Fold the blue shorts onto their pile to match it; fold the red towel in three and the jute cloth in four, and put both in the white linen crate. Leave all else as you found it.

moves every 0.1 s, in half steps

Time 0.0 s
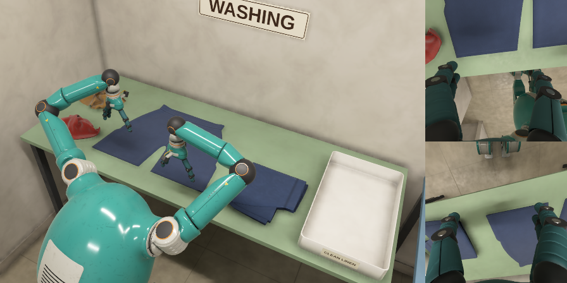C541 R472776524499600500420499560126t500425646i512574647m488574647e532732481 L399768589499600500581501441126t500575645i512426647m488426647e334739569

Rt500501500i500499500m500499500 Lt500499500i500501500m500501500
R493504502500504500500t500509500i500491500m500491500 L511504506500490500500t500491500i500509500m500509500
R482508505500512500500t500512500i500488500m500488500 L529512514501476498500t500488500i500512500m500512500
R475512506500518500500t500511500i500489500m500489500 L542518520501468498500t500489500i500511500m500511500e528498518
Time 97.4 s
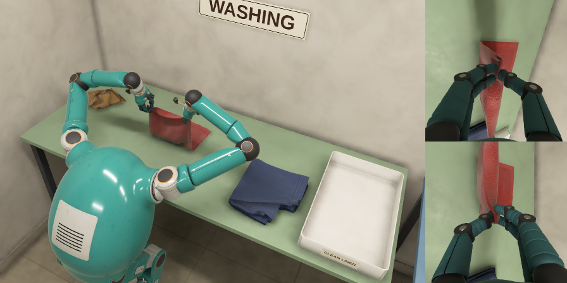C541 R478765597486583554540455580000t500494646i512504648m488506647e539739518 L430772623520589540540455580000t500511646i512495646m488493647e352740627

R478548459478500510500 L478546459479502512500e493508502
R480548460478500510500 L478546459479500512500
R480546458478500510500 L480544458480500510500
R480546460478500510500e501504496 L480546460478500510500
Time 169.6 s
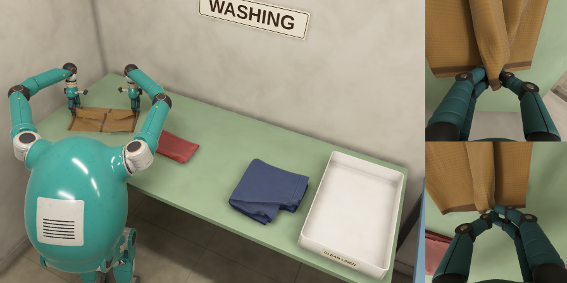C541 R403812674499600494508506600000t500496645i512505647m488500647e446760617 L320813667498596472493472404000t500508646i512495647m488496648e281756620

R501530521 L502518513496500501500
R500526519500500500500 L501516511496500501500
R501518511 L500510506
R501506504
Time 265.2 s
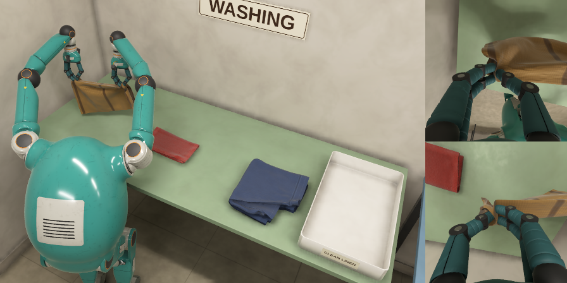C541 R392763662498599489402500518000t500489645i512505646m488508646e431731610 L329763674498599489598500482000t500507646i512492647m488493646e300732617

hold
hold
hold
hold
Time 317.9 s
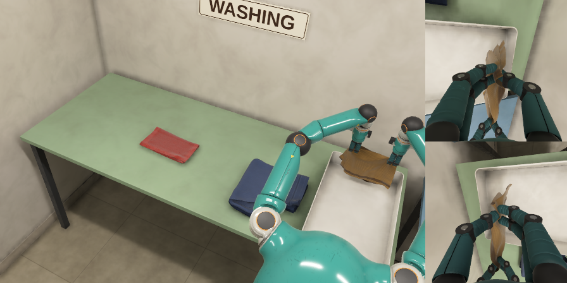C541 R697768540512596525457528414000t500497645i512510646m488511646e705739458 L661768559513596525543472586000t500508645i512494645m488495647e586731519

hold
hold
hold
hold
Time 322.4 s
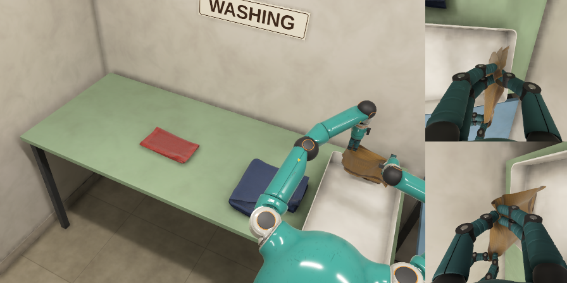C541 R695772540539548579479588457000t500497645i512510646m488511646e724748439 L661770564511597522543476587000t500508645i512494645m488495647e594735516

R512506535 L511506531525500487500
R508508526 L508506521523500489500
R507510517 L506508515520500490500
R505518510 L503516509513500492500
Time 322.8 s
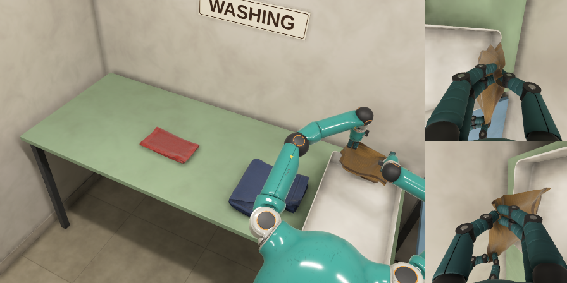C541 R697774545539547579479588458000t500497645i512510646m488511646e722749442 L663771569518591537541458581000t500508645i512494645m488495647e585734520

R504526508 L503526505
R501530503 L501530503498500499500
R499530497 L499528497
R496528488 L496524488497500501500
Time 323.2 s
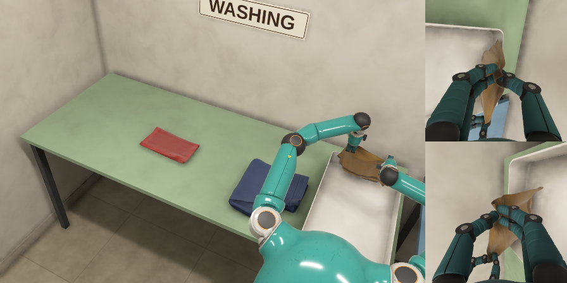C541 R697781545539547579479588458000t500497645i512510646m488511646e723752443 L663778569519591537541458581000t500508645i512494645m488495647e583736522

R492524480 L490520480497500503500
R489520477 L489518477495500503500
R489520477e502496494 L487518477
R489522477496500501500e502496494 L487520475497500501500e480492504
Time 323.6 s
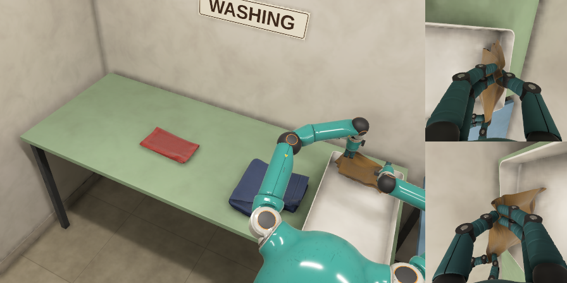C541 R694785540539547579479588457000t500497645i512510646m488511646e724753442 L660782564518592535541461582000t500508645i512494645m488495647e579736524

R487520475495500503500 L486518472497500501500
R487520475494500504500 L486518472
R487520475492500504500 L486520472
R487520477493500502500 L485520474
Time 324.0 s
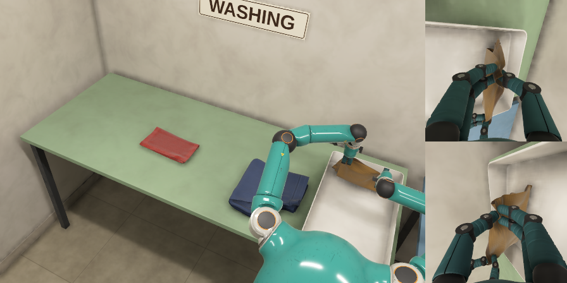C541 R691790535538552576477585453000t500497645i512510646m488511646e725754440 L657786558517592534541462583000t500508645i512494645m488495647e575735525

R489522477492500504500 L487522475
R490524478490500505500 L488526473500500500500
R490524478490500505500 L488528473503500499500
R490524480487500506500 L485528474
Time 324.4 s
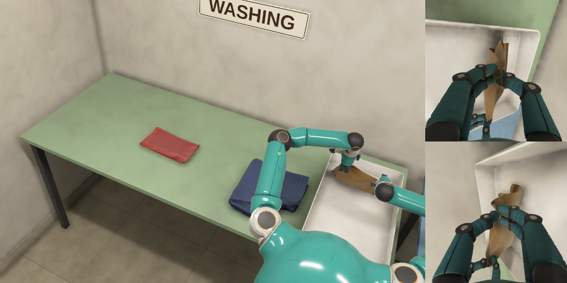C541 R689795530536559573474581447000t500497645i512510646m488511646e725755440 L655792552518592535541460582000t500508645i512494645m488495647e571735526

R490526480487500506500 L485530474503500499500
R489526482487500506500 L487530477505500497500
R491526482487500506500 L489530477505500497500
R491526482487500506500 L489530475505500497500
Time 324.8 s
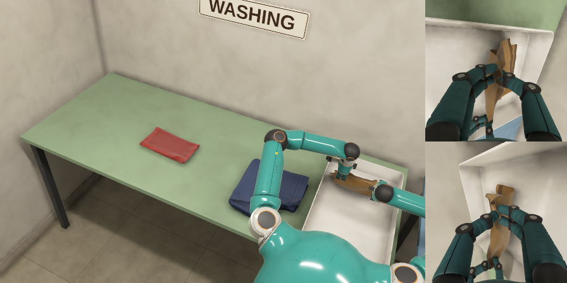C541 R687801526533567567470574440000t500497645i512510646m488511646e725756440 L652799547520590539540457581000t500508645i512494645m488495647e567736527

R491526482487500506500 L489530475
R491526482487500506500 L487530477503500499500
R491524482487500506500 L489530477505500497500
R490524484488500504500 L489530477
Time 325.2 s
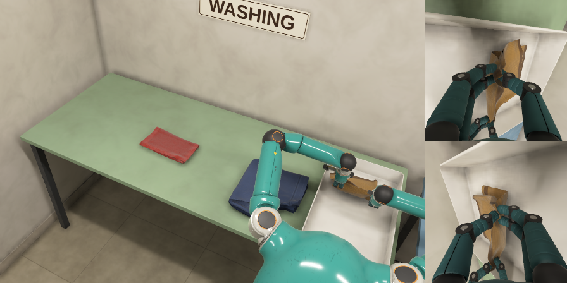C541 R685807522530574560467567433000t500497645i512510646m488511646e726757440 L650805542521588542539453579000t500508645i512494645m488495647e566737528

R492524485488500504500 L489530477503500499500
R494522485487500506500 L489528482505500497500e500500500
R494520487489500507500 L491524482
R495518490490500505500 L493518483503500499500
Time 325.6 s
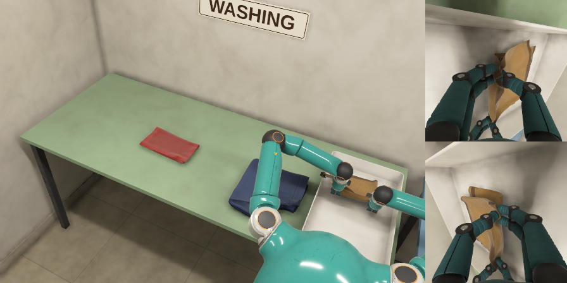C541 R683812518526580553464559428000t500497645i512510646m488511646e726758440 L647811538522587544539451578000t500508645i512494645m488495647e565738529

R495516490490500505500 L492518487503500499500
R496514492492500504500 L494518487
R496512494492500504500 L496516488
R496512494492500504500 L497512491502500501500
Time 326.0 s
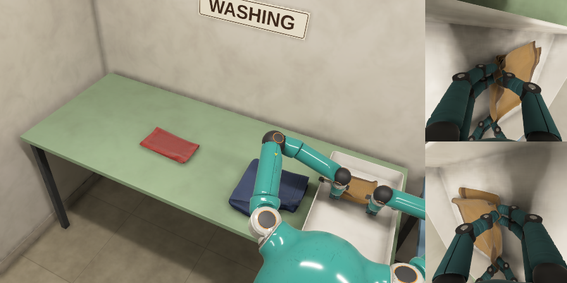C541 R682815517524584548462554424000t500497645i512510646m488511646e725759441 L646814535523586545538449577000t500508645i512494645m488495647e566739529

R497510495494500504500 L496510492
L497506495
hold
R500500500 L500500500501500498500
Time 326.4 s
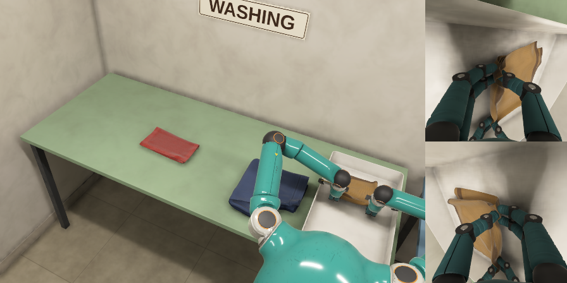C541 R682816516522586546462552423000t500497645i512510646m488511646e726759441 L646815534523586546538449577000t500508645i512494645m488495647e566740529

hold
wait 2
R500498500t500508495i500493497m500493497
R500496500t500492499i500504499m500504499
R500496500t500481500i500512500m500511500
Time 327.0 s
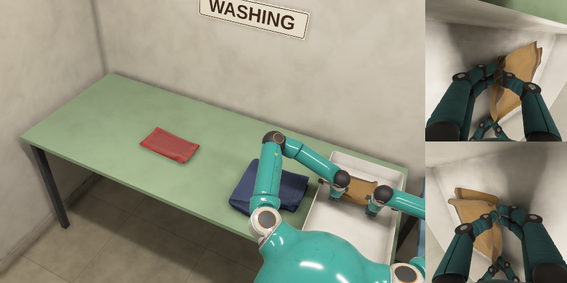C541 R682816516523586546462552423000t500495645i512510646m488511646e726759441 L646815534523586546538448577000t500508645i512494645m488495647e566740529

R500496500t500479501i500514501m500513501
R500494500t500484501i500511501
R500494500t500493500i500505500
R500494500t500499500i500501500m500502500
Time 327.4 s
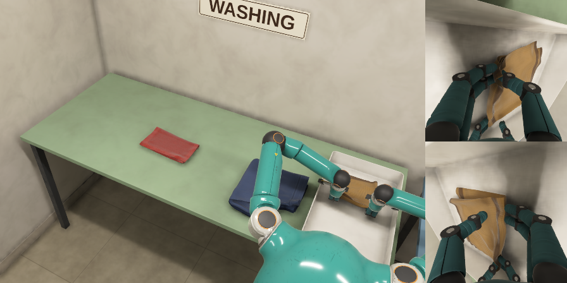C541 R682815516523586546462552423030t500476645i512523646m488523647e726759441 L646815534523586546538448577000t500508645i512494645m488495647e566740529

R500494500
R500494500
hold
hold
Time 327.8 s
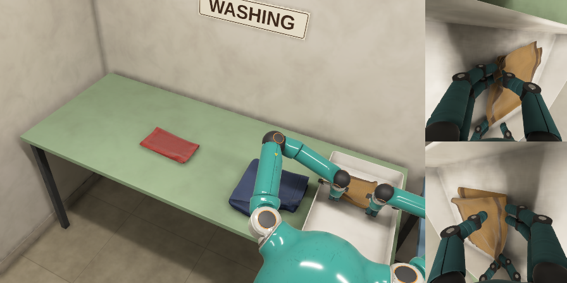C541 R682814516523586547462552423030t500476646i512523646m488523647e726758440 L646815534523586546538448577000t500508645i512494645m488495647e566740529

hold
R499478497498500499500t500494500i500506500m500506500
R497456495
R497454495e498470493
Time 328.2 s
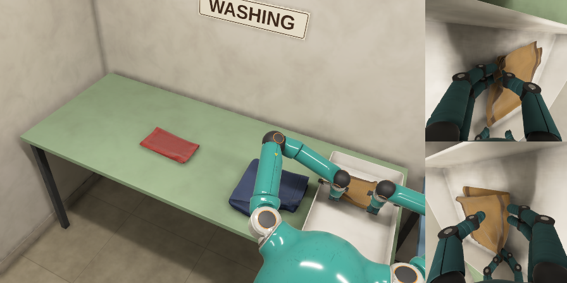C541 R682808515523586546462551423039t500471646i512527646m488528647e725756440 L646815534523586546538448577000t500508645i512494645m488495647e566740529

R499462497500502500500m500502500
R501474503500512506500
R504486508501520511500
R509490518501526515500
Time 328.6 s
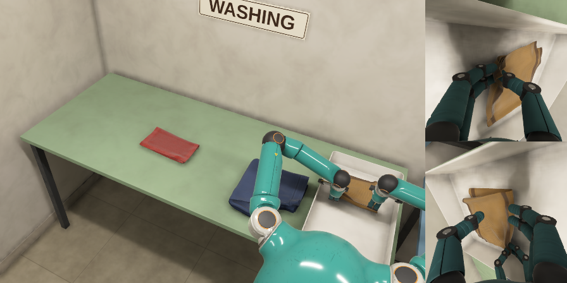C541 R682803516523587544451549428042t500470646i512529646m488529647e724752440 L646815534523586546538448577000t500508645i512494645m488495647e566740529

R513490525501530517500
R515492532499530516500
R517494537499528515500
R520494540501530515500
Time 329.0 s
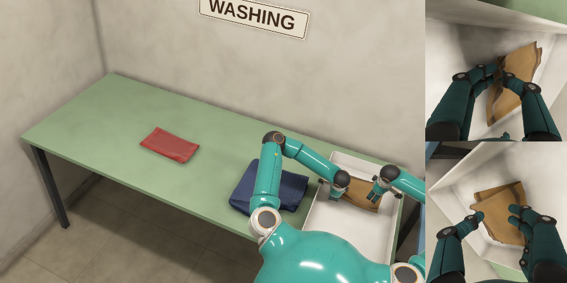C541 R686801524521590539431541441042t500470646i512529646m488529647e722753444 L646815534523586546538448577000t500508645i512494645m488495647e566740529

R520496540501530517500
R520496540501530517500
R520498540501530515500
R519498538501530515500
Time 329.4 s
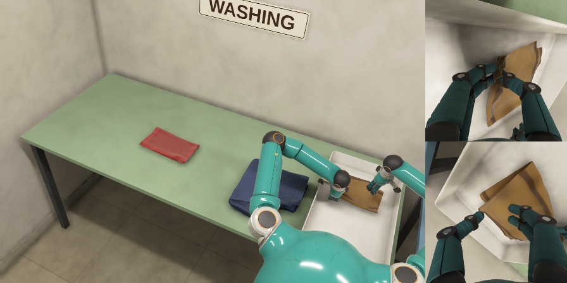C541 R690800532518592534414532459042t500470646i512529646m488529647e719755449 L646815534523586546538448577000t500508645i512494645m488495647e566740529

R517500533499530515500
R513500530500530513500e482498522
R514502528501532511500e483498520
R512502527499532510500e480500521
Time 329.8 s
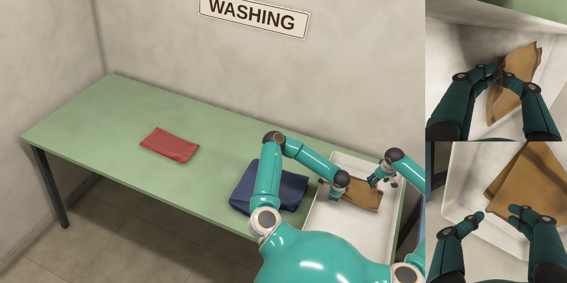C541 R693801539516594530404522481042t500470646i512529646m488529647e716755454 L646815534523586546538448577000t500508645i512494645m488495647e566739529

R512506527498532512500
R512506527498532512500
R512508527499530510500
R513510525499530510500
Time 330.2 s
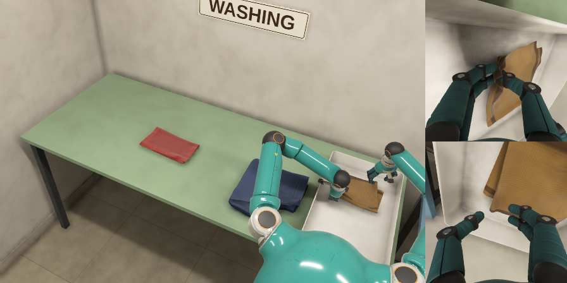C541 R696802544514596525401515501042t500470646i512529646m488529647e711756459 L646815534523586546538448577000t500508645i512494645m488495647e566740529

R513512525499532510500
R511512525500532513500
R509514524500532513500
R511514523499532510500
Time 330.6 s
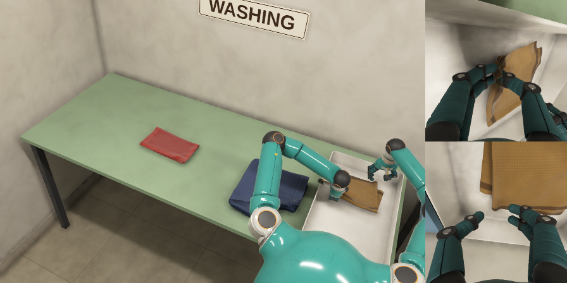C541 R698805550511597520404505528042t500470646i512529646m488529647e705759464 L646815534523586546538448577000t500508645i512494645m488495647e566740529

R510514522499530510500
R506508515500518506500
hold
R500500500 L500500500
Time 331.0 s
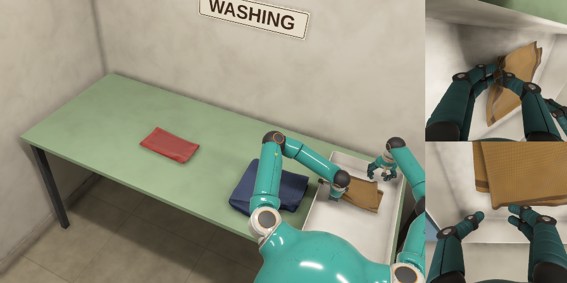C541 R699807552509598518408501538042t500470646i512529646m488529647e701760467 L646815534523586546538448577000t500508645i512494645m488495647e566740529

hold
R500504500
R501520503497500501500
R503538503495500503500
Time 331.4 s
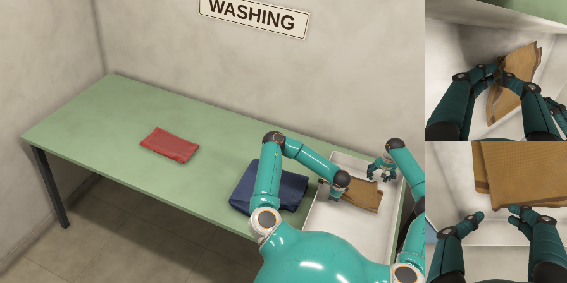C541 R699810552508598517408501538042t500470646i512529646m488529647e701761468 L646815534523586546538448577000t500508645i512494645m488495647e566740529

R503542505493500502500
R501534503495500503500
R500526500
R500520500
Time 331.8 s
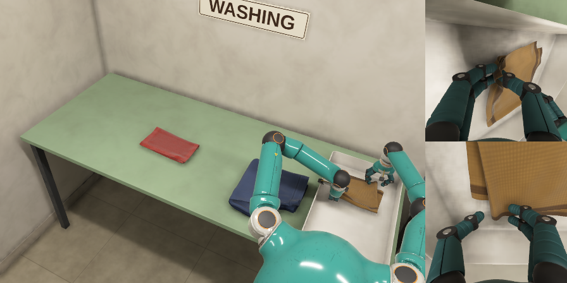C541 R700817552507599514408501538042t500470646i512529646m488529647e698765470 L646815534523586546538448577000t500508645i512494645m488495647e566740529

R499514502
R499510502
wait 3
R500502500
Rt500505500i500496500m500495500
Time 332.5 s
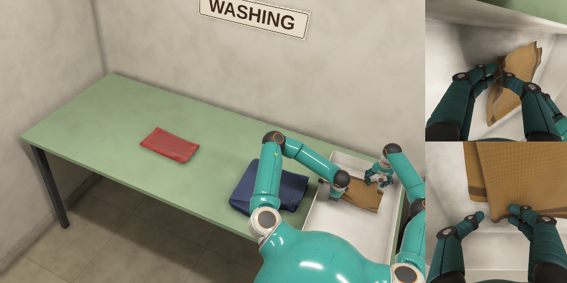C541 R700819553507599515408501538041t500470646i512529646m488529647e698766470 L646815534523586546538448577000t500508645i512494645m488495647e566740529

R500502500498500499500
Rt500505500i500496500m500495500
Rt500505500i500496500m500495500
Rt500505500i500496500m500495500
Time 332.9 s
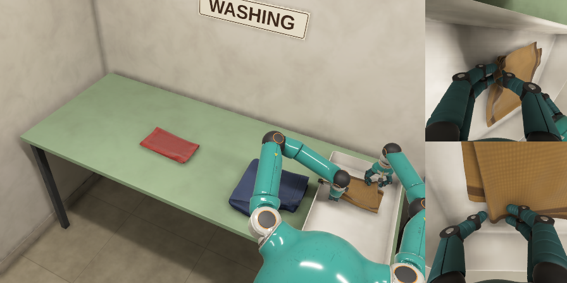C541 R699819553507599514408501538031t500476646i512525646m488524647e698766470 L646815535523586546538448577000t500508645i512494645m488495647e566740529

Rt500505500i500496500m500495500
Rt500505500i500496500m500495500
Rt500505500i500496500m500495500
Rt500505500i500496500m500495500
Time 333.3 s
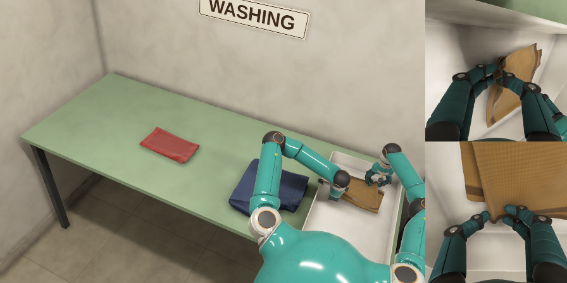C541 R700819553507599514408501538021t500482646i512522646m488518647e698766470 L646815534523586546538448577000t500508645i512494645m488495647e566740529

Rt500505500i500496500m500495500
Rt500505500i500496500m500495500
Rt500505500i500496500m500495500
Rt500505500i500496500m500495500
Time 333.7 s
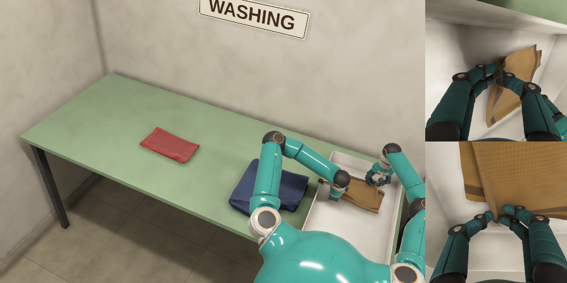C541 R700819553507599514408501538011t500487646i512519646m488512647e698766470 L646815534523586546538448577000t500508645i512494645m488495647e566740529

Rt500505500i500496500m500495500
Rt500505500i500495500m500495500
Rt500505500m500495500
Rt500506500i500495500m500494500
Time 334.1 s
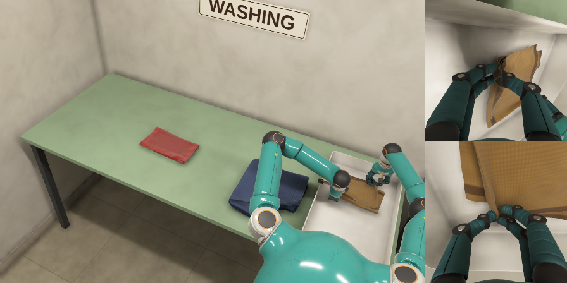C541 R700819553507599514408501538002t500492646i512515647m488507647e698766470 L646815534523586546538448577000t500508645i512494645m488495647e566740529

Rt500506500i500495500m500494500
Rt500504499i500494500m500493499
Rt500502498i500494499
R500502500i500493499m500495498
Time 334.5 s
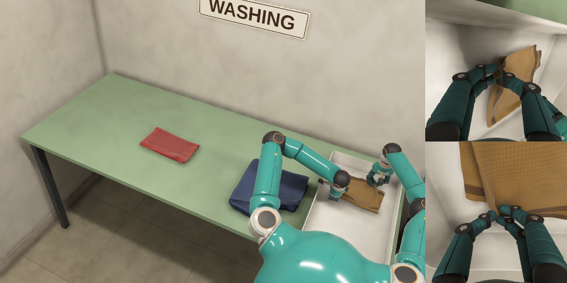C541 R700819553507599514408501538000t500492647i512514648m488506648e698766470 L646815534523586546538448577000t500508645i512494645m488495647e566740529

Rt500508497i500496498m500494497
Rt500512496i500496498m500492496
Rt500514495i500495498m500491496
Ri500496498
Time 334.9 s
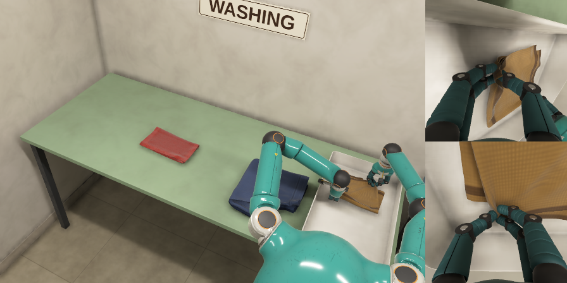C541 R700819553507599514408502538000t500494647i512509646m488506648e698766470 L646815534523586546538448577000t500508645i512494645m488495647e566740529

hold
R500500500
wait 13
R500496500t500514493i500494498m500486494
R500492500t500516492i500492497m500485493
R498486499504500499500
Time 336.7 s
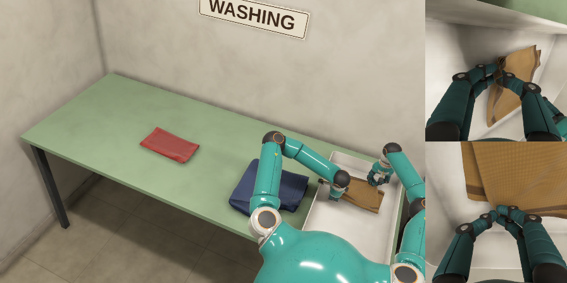C541 R700818553507599514408501538000t500495647i512508646m488506648e698766470 L646815535523586546538448577000t500508645i512494645m488495647e566740529

R499480496507500498500e521482486
R497472491509502497500
R494464487512504496500
R493462483513506494500
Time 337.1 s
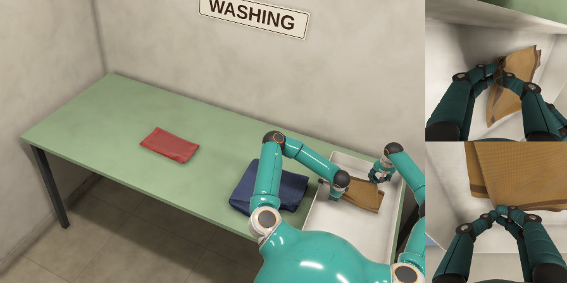C541 R699811551511597522408501540000t500495647i512508646m488506648e704762465 L646815534523586546538448577000t500508645i512494645m488495647e566739529

R492456480515506494500
R490456478515506494500
R491458476512506496500
R491460476508508494500
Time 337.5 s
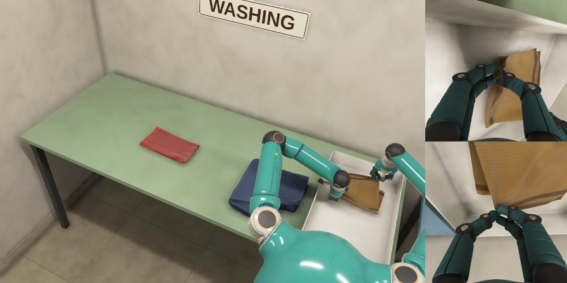C541 R697801546516594531411501545000t500495647i512508646m488506648e711757459 L646815534523586546538448577000t500508645i512494645m488495647e566739529

R490462473508508494500
R490466472508508494500
R489468469508508494500
R488468467506508494500
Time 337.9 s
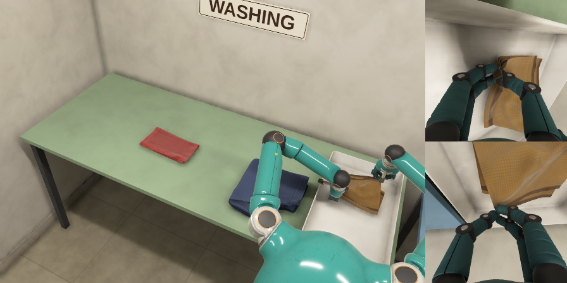C541 R695794540523591536414502550000t500495647i512508646m488506648e715754454 L646815534523586546538448577000t500508645i512494645m488495647e566739529

R490470467506508494500
R494482479e508482484
hold
R500500500500500500500
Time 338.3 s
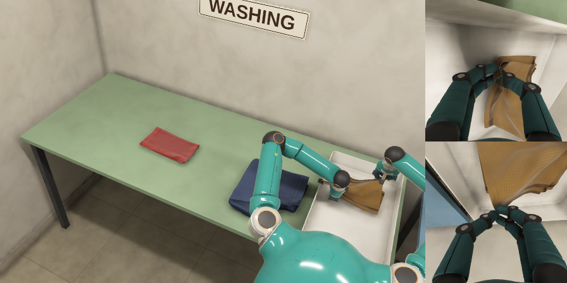C541 R694790536525589537415502553000t500495647i512508646m488506648e716750451 L646815534523586546538448577000t500508645i512494645m488495647e566740529

hold
hold
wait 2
R502516501496502501500
R504530499493504502500
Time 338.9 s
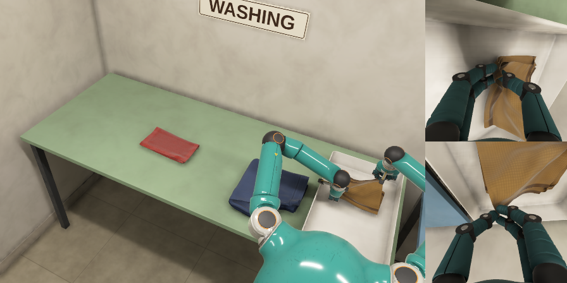C541 R694792536526590536415503553000t500495647i512508646m488506648e716751451 L646815534523586546538448577000t500508645i512494645m488495647e566740529

R505536497491504501500
R507534498491504501500
R507534498491504501500
R507534498491504501500
